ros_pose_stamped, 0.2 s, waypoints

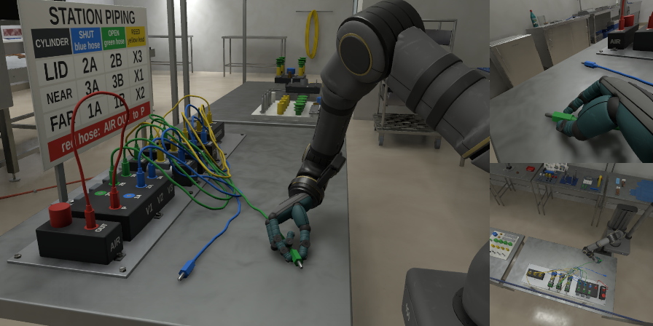R 337 -134 5, -34 74 -57, 92 39 -4, 3, tips 13 28 104, 13 51 106, 5 36 62. Base. Camera 297 477 357, 19 -93 -31, -98 -20 0
pose: {position: {x: 0.3371, y: -0.1345, z: 0.0045}, orientation: {x: -0.497, y: -0.735, z: -0.241, w: 0.394}}
gripper: {position: 0.0030}
thumb: {thumb_x: 0.0126, thumb_y: 0.0282, thumb_z: 0.1044}
index: {index_x: 0.0133, index_y: 0.0514, index_z: 0.1061}
middle: {middle_x: 0.0055, middle_y: 0.0362, middle_z: 0.0622}
base: {forward: 0.0000, left: 0.0000, turn_left: 0.000}

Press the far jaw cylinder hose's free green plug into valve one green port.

pose: {position: {x: 0.3357, y: -0.1349, z: 0.0021}, orientation: {x: -0.499, y: -0.734, z: -0.237, w: 0.395}}
gripper: {position: 0.0000}
thumb: {thumb_x: 0.0156, thumb_y: 0.0502, thumb_z: 0.0954}
index: {index_x: 0.0173, index_y: 0.0276, index_z: 0.0959}
middle: {middle_x: 0.0055, middle_y: 0.0362, middle_z: 0.0595}
